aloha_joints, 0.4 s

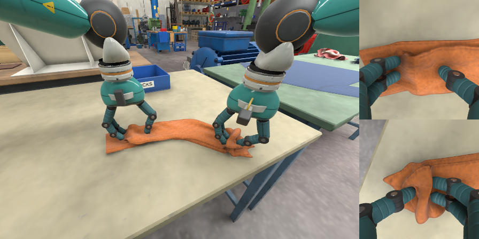R joints 79 52 -85 105 78 -70 13, 425 -138 17, 2 4 -100, 52 85 5, 19, tips 0 -14 139, 12 22 143, -12 23 143. L joints 83 46 -87 93 -96 71 -13, 463 125 19, 0 0 -100, 19 -98 0, 51, tips 0 35 145, 12 -33 146, -12 -34 146. Torso joints 481. Base. Head 0 36. Camera 195 0 252, 81 0 -59, 0 -100 0
[1.449, 0.799, -1.513, 1.631, -1.684, 1.239, -0.225, 0.40, 0.000, 0.035, 0.145, 0.012, -0.033, 0.146, -0.012, -0.034, 0.146, 1.380, 0.908, -1.481, 1.838, 1.364, -1.215, 0.228, 0.15, 0.000, -0.014, 0.139, 0.012, 0.022, 0.143, -0.012, 0.023, 0.143, 0.481, 0.000, 0.000, 0.000, -0.001, 0.629]

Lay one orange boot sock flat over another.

[1.441, 0.813, -1.513, 1.644, -1.686, 1.238, -0.181, 0.57, 0.000, 0.045, 0.145, 0.012, -0.045, 0.146, -0.012, -0.044, 0.147, 1.380, 0.901, -1.476, 1.828, 1.368, -1.211, 0.224, 0.30, 0.000, -0.031, 0.145, 0.012, 0.032, 0.146, -0.012, 0.031, 0.147, 0.481, 0.000, 0.000, 0.000, -0.001, 0.629]
